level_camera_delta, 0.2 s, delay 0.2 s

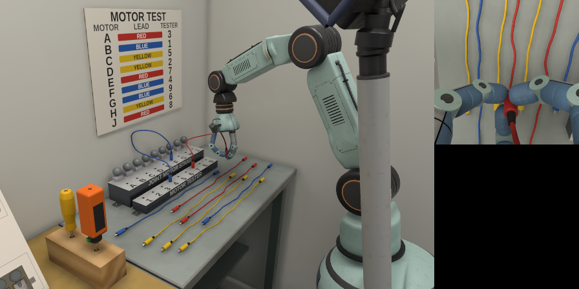R 51 469 1074, 10 98 -16, -54 19 82, 6, tips 0 -8 142, 12 4 133, -12 5 134. Base. Camera 587, 1 37 93, 100 -3 0

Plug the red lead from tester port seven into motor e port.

R407464513511478510494t500505498i488495491m512495491 B500500500
